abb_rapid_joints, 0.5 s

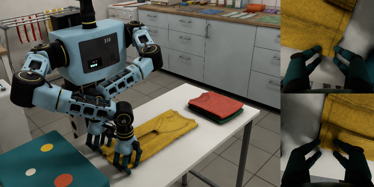R joints 93 38 -113 94 91 -68 -50, 486 -168 17, 0 0 -100, -28 96 0, 30, tips 19 -24 131, 19 23 131, -19 23 131, -19 -24 131. L joints 82 -20 -104 74 -94 77 21, 322 -179 17, 0 0 -100, 28 -96 0, 30, tips 18 23 131, 19 -23 131, -19 -24 131, -19 23 131. Torso joints 663. Base. Camera 1086 -567 688, -69 55 -47, 65 76 -6
T_ROB_R: MoveAbsJ [92.8,37.7,-113.5,94.1,90.7,-68.4,-50.2], vmax, fine, tool0;
T_ROB_R: g_MoveTo 30.3;
T_ROB_R: Set_thumb [18.5,-23.9,130.8];
T_ROB_R: Set_index [18.6,22.6,130.6];
T_ROB_R: Set_middle [-18.6,23.3,131.0];
T_ROB_R: Set_ring [-18.6,-23.6,130.8];
T_ROB_L: MoveAbsJ [82.0,-19.6,-104.2,73.6,-94.2,76.8,20.7], vmax, fine, tool0;
T_ROB_L: g_MoveTo 30.2;
T_ROB_L: Set_thumb [18.4,23.4,130.6];
T_ROB_L: Set_index [18.6,-23.1,130.7];
T_ROB_L: Set_middle [-18.6,-24.0,131.1];
T_ROB_L: Set_ring [-18.6,23.5,131.1];
Set_torso [662.6];
Set_base [0.0,0.0,0.0];

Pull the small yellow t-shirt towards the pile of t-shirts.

T_ROB_R: MoveAbsJ [92.5,36.4,-113.3,94.3,90.2,-68.4,-48.6], vmax, fine, tool0;
T_ROB_R: g_MoveTo 16.6;
T_ROB_R: Set_thumb [18.5,-16.9,130.8];
T_ROB_R: Set_index [18.6,16.7,131.0];
T_ROB_R: Set_middle [-18.6,13.6,131.0];
T_ROB_R: Set_ring [-18.6,-15.9,130.8];
T_ROB_L: MoveAbsJ [82.2,-17.1,-104.6,77.2,-94.7,76.3,21.9], vmax, fine, tool0;
T_ROB_L: g_MoveTo 17.2;
T_ROB_L: Set_thumb [18.3,17.0,131.6];
T_ROB_L: Set_index [18.6,-15.9,131.2];
T_ROB_L: Set_middle [-18.6,-14.3,131.1];
T_ROB_L: Set_ring [-18.6,13.8,131.0];
Set_base [0.1,0.0,0.0];
